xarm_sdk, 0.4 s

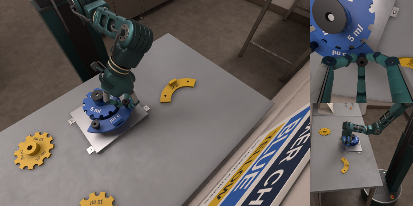R 507 -85 98, 0 0 -100, 27 96 0, 24, tips 0 -20 151, 18 10 152, -18 10 152. Base. Camera 811 -195 575, -42 32 -85, 65 76 -3
arm.set_servo_cartesian([507.5, -84.9, 98.2, 179.9, 0.1, 164.3])
arm.set_gripper_position(138)
arm.move_thumb(0.0, -19.7, 151.2)
arm.move_index(18.0, 10.4, 152.0)
arm.move_middle(-17.6, 10.1, 152.0)
base.move(0.0, 0.0, 0.0)

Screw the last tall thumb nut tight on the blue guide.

arm.set_servo_cartesian([506.3, -84.7, 98.1, 179.8, -0.1, 212.3])
arm.set_gripper_position(164)
arm.move_thumb(0.0, -21.0, 152.3)
arm.move_index(18.0, 9.9, 151.7)
arm.move_middle(-17.4, 10.2, 152.1)
base.move(0.1, 0.0, 0.0)
